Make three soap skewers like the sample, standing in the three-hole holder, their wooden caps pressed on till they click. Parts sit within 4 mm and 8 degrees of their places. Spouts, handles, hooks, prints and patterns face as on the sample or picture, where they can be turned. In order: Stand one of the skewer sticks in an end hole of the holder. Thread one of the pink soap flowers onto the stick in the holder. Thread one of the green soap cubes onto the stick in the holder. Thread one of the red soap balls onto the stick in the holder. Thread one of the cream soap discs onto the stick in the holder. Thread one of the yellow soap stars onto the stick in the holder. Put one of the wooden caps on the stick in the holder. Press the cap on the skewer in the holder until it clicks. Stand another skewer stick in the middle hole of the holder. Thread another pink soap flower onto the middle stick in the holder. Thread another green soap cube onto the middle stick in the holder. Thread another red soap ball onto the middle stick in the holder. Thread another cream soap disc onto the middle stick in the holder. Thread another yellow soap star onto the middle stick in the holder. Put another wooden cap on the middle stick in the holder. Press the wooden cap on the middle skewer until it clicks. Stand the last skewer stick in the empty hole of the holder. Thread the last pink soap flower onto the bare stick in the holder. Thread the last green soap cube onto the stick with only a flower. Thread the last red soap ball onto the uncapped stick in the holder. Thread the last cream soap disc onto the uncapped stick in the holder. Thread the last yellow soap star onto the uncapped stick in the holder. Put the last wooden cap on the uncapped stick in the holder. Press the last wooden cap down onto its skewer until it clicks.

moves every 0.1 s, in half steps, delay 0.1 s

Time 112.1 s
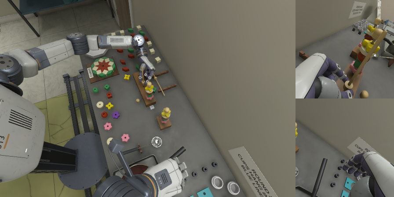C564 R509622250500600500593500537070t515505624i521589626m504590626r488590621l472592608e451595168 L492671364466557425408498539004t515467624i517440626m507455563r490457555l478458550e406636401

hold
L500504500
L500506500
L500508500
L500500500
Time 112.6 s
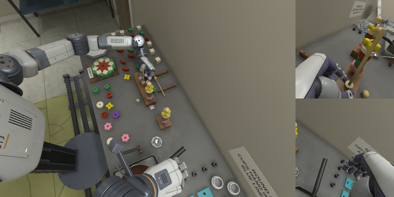C564 R509622250500600500593500537070t515505624i521589626m504590626r488590621l472592608e451595168 L492671364466557425408498539005t517467624i517440626m507455563r490457555l478458550e406637401

hold
hold
hold
hold
hold
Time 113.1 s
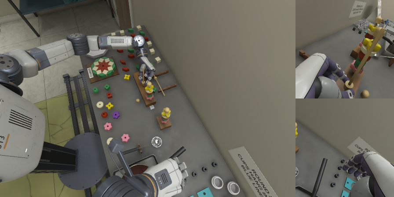C564 R509622250500600500593500537070t515505624i521589626m504590626r488590621l472592608e451595168 L492671364466557425408498539005t517467624i517440626m507455563r490457555l478458550e406637401

L500498500
L500496500
L501496499
hold
L501498499
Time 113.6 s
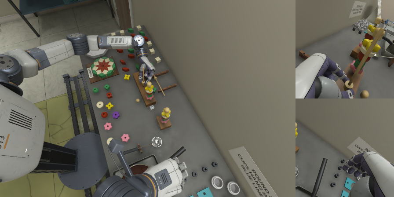C564 R509622251500600500593500537070t515505624i521589626m504590626r488590621l472592608e451595168 L492671364466557425408498539005t517467624i517440626m507455563r490457555l478458550e406636401

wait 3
L501500501
L503502500
L503504500
L503504500
L501504501t500486495
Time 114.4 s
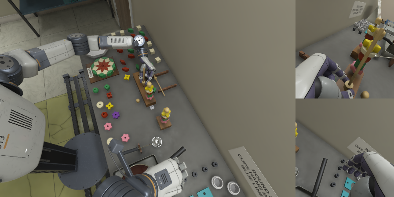C564 R509622251500600500593500537070t515505624i521589626m504590626r488590621l472592608e451595168 L493671363466557425408498539005t517467624i517440626m507455563r490457555l478458550e407636401

L500504500
L500504500
L500506500
L500506500
L497506500500500497500
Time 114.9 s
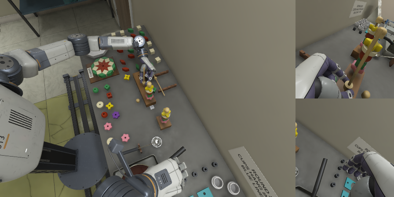C564 R509622251500600500593500537070t515505624i521589626m504590626r488590621l472592608e451595168 L493672364466557425408498539005t516467624i517440626m507455563r490457555l478458550e407637400

L497506500498500496500
L497508500498500496500
L499508501498500496500
L499506501500500494500
L499508501
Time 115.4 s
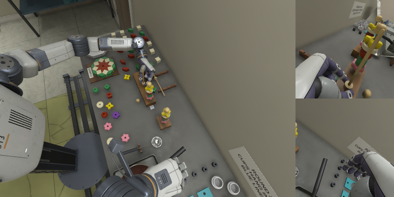C564 R509622251500600500593500537070t515505624i521589626m504590626r488590621l472592608e451595168 L492674364468557424408501539005t516467624i517440626m507455563r490457555l478458550e406638400

L500510500500500497500
L500512500499500499500
L500512500499500499500
L500512500499500499500
L501510499500500497500
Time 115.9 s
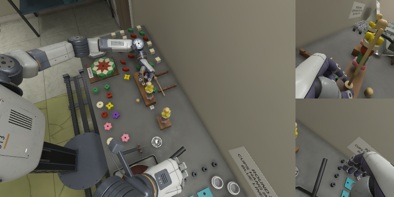C564 R509622250500600500593500537070t515505624i521589626m504590626r488590621l472592608e451595168 L492676364469557424408503539005t516467624i517440626m507455563r490457555l478458550e406640400

L500508500
hold
L500502500
hold
hold
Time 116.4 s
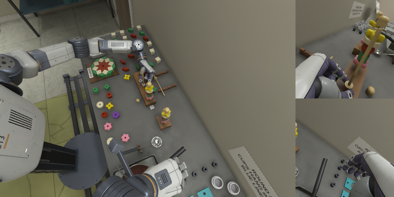C564 R509622251500600500593500537070t515505624i521589626m504590626r488590621l472592608e451595168 L492678364470557424408504539005t516467624i517440626m507455563r490457555l478458550e406641399

L500502500t501493498i500508497
Lt500501500i500501500
L500502500t500502500i500498500
L500500503t500504500i500496500
L507492517t500510500i500488500m500500502r500501502l500501501
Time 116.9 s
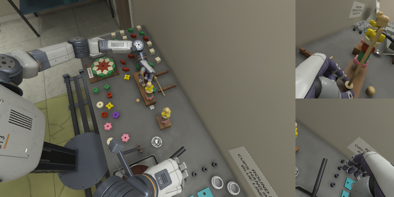C564 R509622250500600500593500537070t515505624i521589626m504590626r488590621l472592608e451595168 L492678364470557424408504539007t516469624i516439626m507455563r490457555l478458550e406641399

L513478530t500522500i500478500m500500504r500504504l501502505
L515458540t499518500i499481500m500500506r500501505l500501504
L511438542501502499500t499511500i499489499m499500506r500501503l501502504
L502414537506504497500m499500506r500499504l500501504
L493398529508504497500m500501505r500500504l501501504e491448527
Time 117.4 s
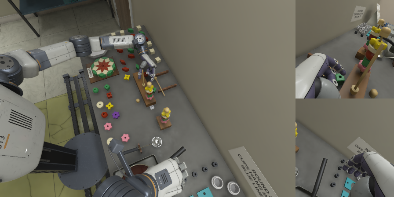C564 R509622251500600500593500537070t515505624i521589626m504590626r488590621l472592608e451595168 L495673370470557424408504539038t515489624i516417626m507455568r490459560l478460554e410637399

L488388522510504495500m500501503l500500503e483444531
L484390512510504495500r500500502e483448528
L479398484511504494500r500500502
L475412450512506495500r500501501
L470438419512506495500r500501501
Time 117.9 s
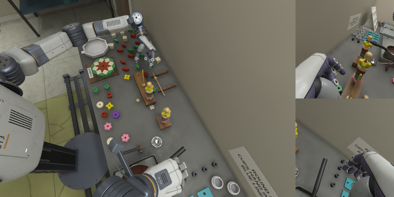C564 R509622251500600500593500537070t515505624i521589626m504590626r488590621l472592608e451595168 L492645375470565430410505543040t515491624i515416625m506457574r490459565l478461559e406625406

L471464401511506494500
L470484392510504495500
L473494389508504497500e486496506
L472500388508504497500e497492503
L473500387507504495500
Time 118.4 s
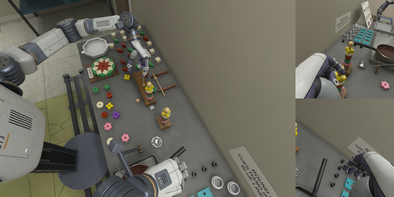C564 R509622251500600500593500537070t515505624i521589626m504590626r488590621l472592608e451595168 L484636351470573439412504547040t515491625i515416625m506457574r490460566l478461559e400622409

L472498388507504495500
L472498388507504495500
L473498389508502497500
L473500387508504497500
L473502389510504495500
